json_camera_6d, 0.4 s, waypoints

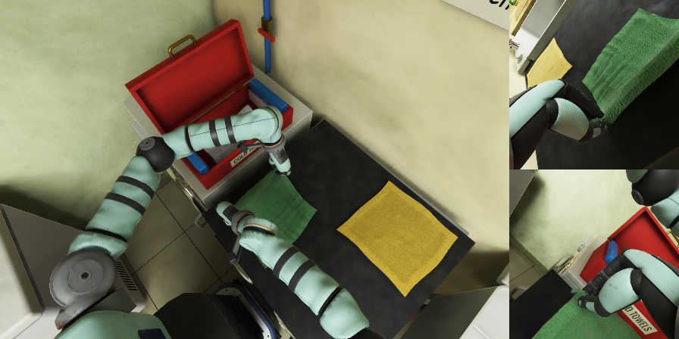R -85 133 761, -11 26 96, -68 -73 12, 1, tips 12 24 104, 15 37 104, 4 37 105. L 69 0 814, -8 24 97, -68 -72 12, 2, tips 13 -32 103, 17 -46 105, 3 -48 104. Base. Camera 1693, -7 -43 -90
{"right": {"position": [-0.085, 0.133, 0.761], "rotation": [-0.728, 0.636, -0.257, -0.677, -0.726, 0.122], "gripper": 0.001, "thumb": [0.012, 0.024, 0.104], "index": [0.015, 0.037, 0.104], "middle": [0.004, 0.037, 0.105]}, "left": {"position": [0.069, 0.000, 0.814], "rotation": [-0.728, 0.649, -0.220, -0.681, -0.723, 0.121], "gripper": 0.002, "thumb": [0.013, -0.032, 0.103], "index": [0.017, -0.046, 0.105], "middle": [0.003, -0.048, 0.104]}, "base": [0.000, 0.000, 0.000]}

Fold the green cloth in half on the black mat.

{"right": {"position": [-0.085, 0.132, 0.762], "rotation": [-0.729, 0.635, -0.256, -0.675, -0.729, 0.116], "gripper": 0.000, "thumb": [0.014, 0.038, 0.100], "index": [0.016, 0.030, 0.100], "middle": [0.004, 0.033, 0.103]}, "left": {"position": [0.068, 0.000, 0.815], "rotation": [-0.728, 0.650, -0.220, -0.681, -0.722, 0.120], "gripper": 0.000, "thumb": [0.014, -0.041, 0.100], "index": [0.017, -0.036, 0.101], "middle": [0.004, -0.045, 0.103]}, "base": [0.000, -0.001, 0.000]}
